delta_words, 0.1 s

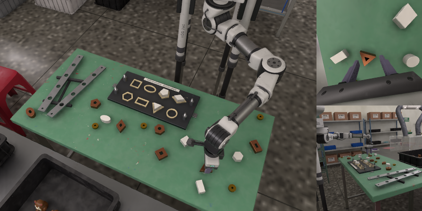R 203 979 410, 0 100 0, 9 0 100, 59. Base. Camera 1023, 0 81 58, 100 0 0

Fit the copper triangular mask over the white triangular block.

R left 1 down 16 near 1 B500500500
